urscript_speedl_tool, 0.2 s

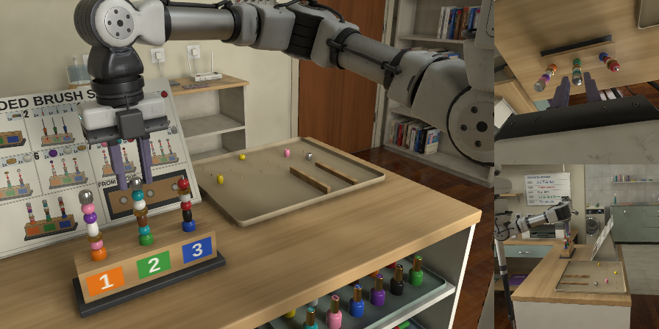R -179 243 533, 0 100 2, 86 -1 51, 27. Base. Camera 426, -1 39 92, 100 3 0

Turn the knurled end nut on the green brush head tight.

speedl(in_tool([0.000, -0.001, 0.000, 0.00, 0.00, -2.07]), a=5)
rq_move(192)
set_base([0.000, 0.000, 0.00])
